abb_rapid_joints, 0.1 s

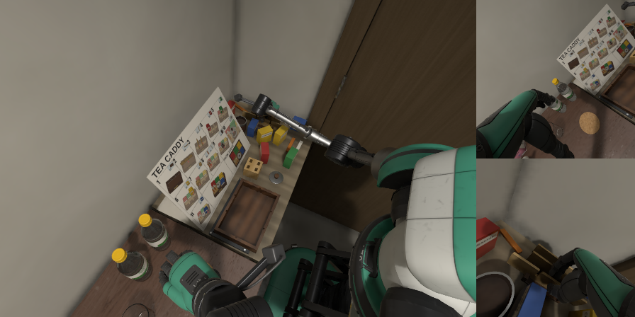R joints 41 34 -11 78 -8 -104 80, 542 -507 53, 0 -9 -100, -1 -100 9, 13, tips 15 33 125, 24 61 125, 6 60 125, -10 40 66, -21 39 59. L joints 65 56 -22 129 72 -104 36, 429 205 311, 0 0 -100, -96 27 0, 96, tips 15 12 123, 21 -106 124, 4 -106 125, -13 -107 122, -28 -104 102. Torso joints 238. Base. Camera 346 254 848, 21 -53 -82, -90 -42 4
T_ROB_R: MoveAbsJ [40.7,33.8,-10.8,77.6,-8.0,-104.1,80.2], vmax, fine, tool0;
T_ROB_R: g_MoveTo 12.6;
T_ROB_R: Set_thumb [15.2,32.7,124.9];
T_ROB_R: Set_index [23.7,60.5,125.2];
T_ROB_R: Set_middle [6.5,60.2,125.0];
T_ROB_R: Set_ring [-9.5,40.3,66.5];
T_ROB_R: Set_little [-21.2,38.7,59.5];
T_ROB_L: MoveAbsJ [64.7,55.8,-22.3,128.8,72.1,-104.2,36.4], vmax, fine, tool0;
T_ROB_L: g_MoveTo 96.0;
T_ROB_L: Set_thumb [15.1,12.0,123.1];
T_ROB_L: Set_index [21.1,-105.7,124.2];
T_ROB_L: Set_middle [4.0,-106.2,125.3];
T_ROB_L: Set_ring [-12.5,-106.9,121.5];
T_ROB_L: Set_little [-28.1,-104.4,102.2];
Set_torso [237.6];
Set_base [0.0,0.0,0.0];

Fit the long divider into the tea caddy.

T_ROB_R: MoveAbsJ [40.7,33.7,-10.7,77.5,-8.0,-104.0,80.3], vmax, fine, tool0;
T_ROB_R: g_MoveTo 3.5;
T_ROB_R: Set_thumb [15.2,39.7,123.9];
T_ROB_R: Set_index [23.7,56.5,125.2];
T_ROB_R: Set_middle [6.5,56.2,125.0];
T_ROB_R: Set_ring [-9.5,40.3,66.6];
T_ROB_R: Set_little [-21.0,39.5,60.0];
T_ROB_L: MoveAbsJ [64.7,55.7,-22.4,128.8,72.1,-104.2,36.4], vmax, fine, tool0;
Set_base [0.0,0.1,0.0];
